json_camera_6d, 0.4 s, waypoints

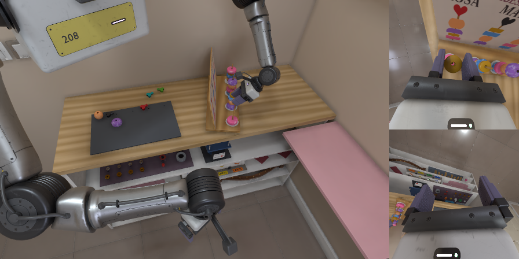R 18 239 582, -1 65 76, -73 52 -45, 94. L 185 -139 990, -67 44 59, 7 -76 65, 37. Base. Camera 1679, 1 -65 -76
{"right": {"position": [0.018, 0.239, 0.582], "rotation": [0.687, 0.559, -0.464, -0.726, 0.517, -0.452], "gripper": 0.094}, "left": {"position": [0.185, -0.139, 0.990], "rotation": [-0.735, -0.479, -0.480, 0.070, -0.758, 0.649], "gripper": 0.037}, "base": [0.000, 0.000, 0.000]}

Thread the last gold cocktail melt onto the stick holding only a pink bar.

{"right": {"position": [0.018, 0.238, 0.581], "rotation": [0.687, 0.559, -0.464, -0.726, 0.517, -0.452], "gripper": 0.094}, "left": {"position": [0.185, -0.130, 1.001], "rotation": [-0.736, -0.478, -0.479, 0.071, -0.759, 0.648], "gripper": 0.034}, "base": [0.000, 0.000, 0.000]}
